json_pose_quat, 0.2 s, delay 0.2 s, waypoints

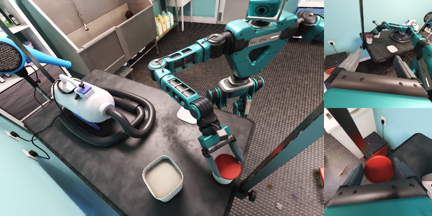R 551 -395 114, 73 19 -66, 26 -97 0, 86. L 317 97 345, 24 -91 -33, -97 -24 -4, 94. Camera 688 -570 637, -65 3 -76, 21 97 -15
{"right": {"position": [0.551, -0.395, 0.114], "rotation": [0.053, -0.904, -0.118, -0.408], "gripper": 0.086}, "left": {"position": [0.317, 0.097, 0.345], "rotation": [0.344, 0.637, -0.511, 0.464], "gripper": 0.094}}

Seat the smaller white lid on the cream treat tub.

{"right": {"position": [0.551, -0.395, 0.110], "rotation": [0.054, -0.903, -0.118, -0.410], "gripper": 0.076}}
